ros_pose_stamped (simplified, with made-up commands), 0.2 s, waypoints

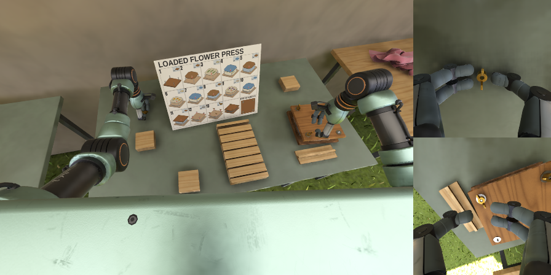R 429 -443 115, 0 0 -100, 97 -24 0, 24, tips 0 -22 129, 12 19 130, -12 20 131. L 601 285 0, 0 0 -100, -100 -1 0, 24, tips 0 21 130, 12 -20 131, -12 -20 131. Base. Camera 117 -3 683, 45 -1 -89, -3 -100 0
right_pose: {position: {x: 0.4294, y: -0.4430, z: 0.1153}, orientation: {x: -0.789, y: -0.615, z: 0.000, w: 0.001}}
right_gripper: {position: 0.0243}
right_thumb: {thumb_x: 0.0000, thumb_y: -0.0216, thumb_z: 0.1291}
right_index: {index_x: 0.0115, index_y: 0.0194, index_z: 0.1302}
right_middle: {middle_x: -0.0115, middle_y: 0.0202, middle_z: 0.1307}
left_pose: {position: {x: 0.6014, y: 0.2850, z: -0.0002}, orientation: {x: 0.709, y: -0.705, z: 0.000, w: 0.001}}
left_gripper: {position: 0.0237}
left_thumb: {thumb_x: 0.0000, thumb_y: 0.0210, thumb_z: 0.1295}
left_index: {index_x: 0.0115, index_y: -0.0196, index_z: 0.1307}
left_middle: {middle_x: -0.0115, middle_y: -0.0202, middle_z: 0.1305}
base: {forward: 0.0000, left: 0.0000, turn_left: 0.000}

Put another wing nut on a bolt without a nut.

right_pose: {position: {x: 0.4286, y: -0.4427, z: 0.1152}, orientation: {x: -0.786, y: -0.618, z: 0.000, w: 0.000}}
right_gripper: {position: 0.0245}
right_thumb: {thumb_x: 0.0000, thumb_y: -0.0215, thumb_z: 0.1292}
right_index: {index_x: 0.0115, index_y: 0.0193, index_z: 0.1296}
right_middle: {middle_x: -0.0115, middle_y: 0.0199, middle_z: 0.1306}
left_pose: {position: {x: 0.6010, y: 0.2854, z: -0.0021}, orientation: {x: 0.710, y: -0.704, z: 0.000, w: 0.000}}
left_gripper: {position: 0.0188}
left_thumb: {thumb_x: 0.0000, thumb_y: 0.0169, thumb_z: 0.1293}
left_index: {index_x: 0.0115, index_y: -0.0155, index_z: 0.1304}
left_middle: {middle_x: -0.0115, middle_y: -0.0160, middle_z: 0.1304}
base: {forward: -0.0008, left: 0.0006, turn_left: 0.000}
